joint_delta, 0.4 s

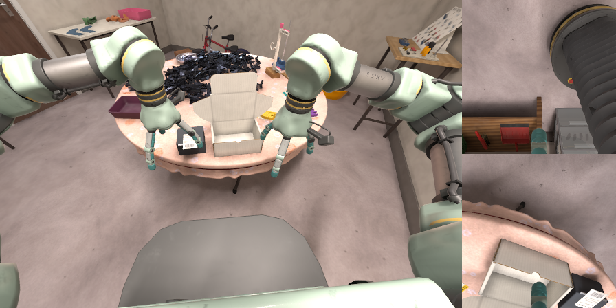R joints 93 42 -76 120 -126 129 123, 414 -176 221, 0 -1 -100, 0 100 -1, 142, tips 0 -82 147, 71 41 147, -71 41 147. L joints 101 34 -88 108 -118 117 -55, 459 145 226, 0 -1 -100, 0 -100 1, 142, tips 0 82 147, 71 -41 147, -71 -41 147. Torso joints 266. Base. Head -5 48. Camera 104 1 579, 66 -6 -75, -8 -100 1

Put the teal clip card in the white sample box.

R501495499498499502502500 L499504500501500498497500 B504430558
